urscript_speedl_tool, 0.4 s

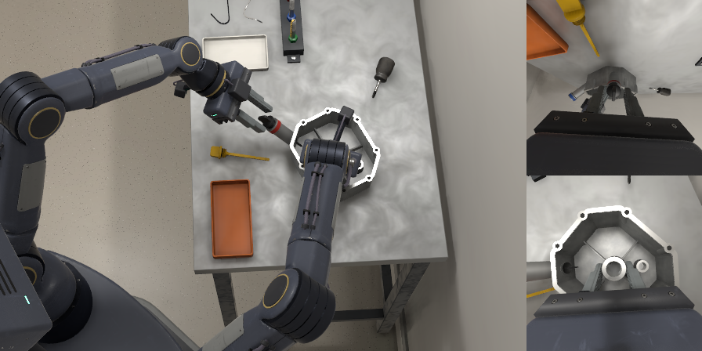R 127 1629 696, 12 91 40, 96 0 -29, 41. L -17 1559 752, 67 71 -21, 30 0 95, 35. Camera 2459, -1 93 37, 100 1 0

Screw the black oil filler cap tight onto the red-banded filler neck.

speedl(in_tool([0.000, 0.000, 0.000, 0.00, 0.00, 0.00]), a=5) # right
rq_move(194) # right
speedl(in_tool([-0.002, -0.002, 0.001, 0.00, 0.00, -0.01]), a=5) # left
rq_move(254) # left
